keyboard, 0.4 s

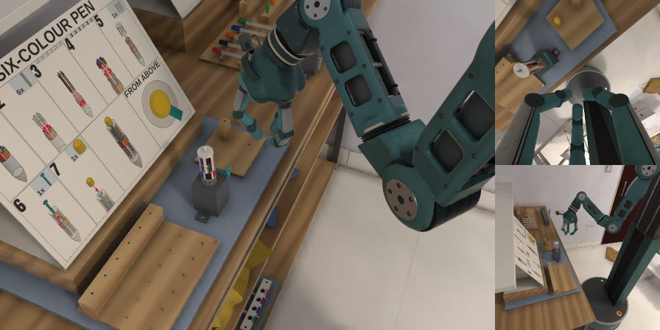R 38 569 613, 0 100 1, 100 0 -7, 20, tips 0 -18 153, 16 9 152, -16 9 152. Base. Camera 760, 0 73 69, 100 0 0

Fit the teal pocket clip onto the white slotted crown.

> f27
